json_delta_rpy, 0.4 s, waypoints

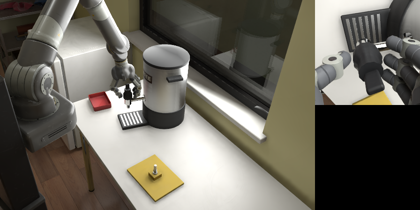R 599 141 194, 12 -6 -99, 76 -63 13, 52, tips 0 -38 176, 30 36 178, 0 36 178, -30 36 178. Camera -319 -866 1163, 60 52 -61, 67 -74 3

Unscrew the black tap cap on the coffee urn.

{"arm": {"position": {"x": 1.2, "y": 0.0, "z": 0.0}, "rotation": {"roll": 3.8, "pitch": 5.1, "yaw": -42.6}, "grip": 0.29, "thumb": {"thumb_x": 0.0, "thumb_y": 5.0, "thumb_z": 0.0}, "index": {"index_x": 0.0, "index_y": -5.0, "index_z": 0.0}, "middle": {"middle_x": 0.0, "middle_y": -6.0, "middle_z": 0.0}, "ring": {"ring_x": 0.0, "ring_y": -4.0, "ring_z": 0.0}}}
